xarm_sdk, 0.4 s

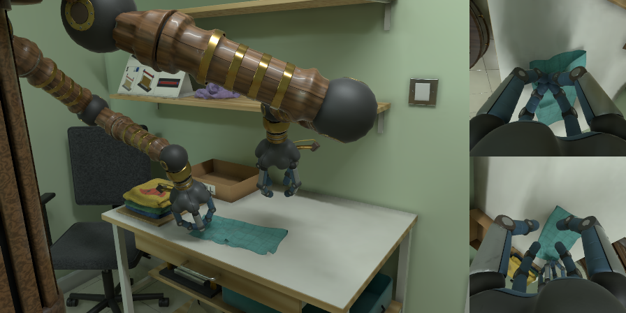R 642 -257 178, 30 17 -94, -94 21 -26, 54, tips 0 -37 179, 37 0 179, 0 37 179, -37 0 179. L 521 -28 34, 37 5 -93, 54 80 26, 1, tips 0 11 173, 10 2 173, -2 -10 172, -10 2 173. Base. Camera -358 -874 617, 76 59 -28, 61 -79 -4
right.set_servo_cartesian([642.1, -256.6, 177.7, -164.4, 12.8, -98.8])
right.set_gripper_position(235)
right.move_thumb(0.0, -37.0, 178.6)
right.move_index(37.1, 0.1, 178.9)
right.move_middle(-0.2, 36.7, 178.7)
right.move_ring(-36.9, -0.1, 178.9)
left.set_servo_cartesian([521.0, -27.5, 34.0, 164.2, 15.6, 141.7])
left.set_gripper_position(6)
left.move_thumb(0.0, 11.3, 172.6)
left.move_index(10.5, 1.5, 172.7)
left.move_middle(-1.7, -9.6, 171.8)
left.move_ring(-10.1, 1.6, 172.5)
base.move(0.0, 0.0, 0.0)

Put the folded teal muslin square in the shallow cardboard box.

right.set_servo_cartesian([642.2, -256.8, 177.8, -164.4, 12.8, -98.8])
right.move_thumb(0.0, -36.8, 178.6)
right.move_index(37.5, 0.1, 179.1)
right.move_middle(-0.2, 37.1, 178.9)
right.move_ring(-37.3, -0.1, 179.1)
left.set_servo_cartesian([526.0, -27.5, 35.5, 164.2, 15.6, 141.7])
left.set_gripper_position(117)
left.move_thumb(0.0, 24.7, 178.9)
left.move_index(24.9, -0.4, 179.1)
left.move_middle(0.2, -25.0, 179.2)
left.move_ring(-25.3, -0.4, 178.8)
